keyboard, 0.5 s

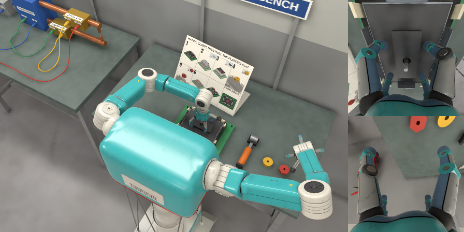R 525 1327 699, 32 85 41, -14 -39 91, 126, tips 0 -78 121, 79 0 119, 0 79 119, -80 0 119. L 86 1441 951, -2 100 3, 27 3 -96, 94, tips 0 53 124, 55 0 123, 0 -54 123, -54 0 123. Base. Camera 1522, -3 82 57, 100 4 0

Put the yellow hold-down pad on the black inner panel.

R> a70 f71 w37 k9 e5 j15 x15 thumb 0 7 0 index -18 0 1 middle 0 -17 1 ring 18 0 1 L> a49 r51 w35 k2 q8 l11
